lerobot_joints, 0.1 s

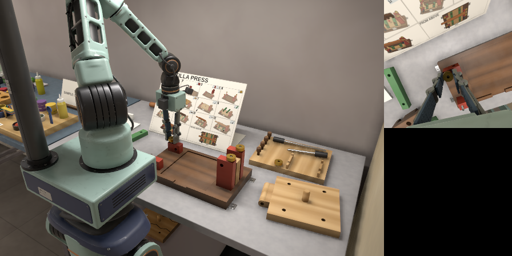R joints -58 41 -58 129 56 42 147, 393 56 939, 0 0 -100, -12 -99 0, 28. Torso joints 431. Base. Camera -441 -556 1500, 75 47 -45, 53 -85 0
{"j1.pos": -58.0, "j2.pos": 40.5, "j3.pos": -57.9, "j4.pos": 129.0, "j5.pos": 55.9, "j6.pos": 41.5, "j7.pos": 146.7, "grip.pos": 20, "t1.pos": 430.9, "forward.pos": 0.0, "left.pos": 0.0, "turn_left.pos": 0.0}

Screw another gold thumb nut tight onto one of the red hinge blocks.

{"j1.pos": -57.9, "j2.pos": 40.6, "j3.pos": -57.9, "j4.pos": 128.9, "j5.pos": 55.4, "j6.pos": 41.7, "j7.pos": 146.4, "grip.pos": 13, "t1.pos": 430.9, "forward.pos": 0.0, "left.pos": 0.0, "turn_left.pos": 0.0}
